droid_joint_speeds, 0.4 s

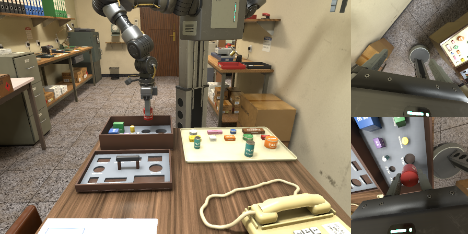R joints 58 93 -109 117 -42 -19 -131, 206 -550 130, 0 0 -100, -83 56 0, 41. L joints 142 31 -140 86 -77 44 130, 537 376 567, 0 0 -100, 0 -100 0, 110. Torso joints 912. Base. Camera 1045 -1031 489, -74 56 -37, 60 80 0

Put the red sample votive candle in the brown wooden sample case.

[-0.04, 0.07, -0.03, -0.01, 0.08, 0.03, -0.09, 0.70, 0.01, 0.01, 0.01, 0.02, 0.00, -0.01, 0.01, 0.00, 0.000, 0.000, 0.000, 0.000]
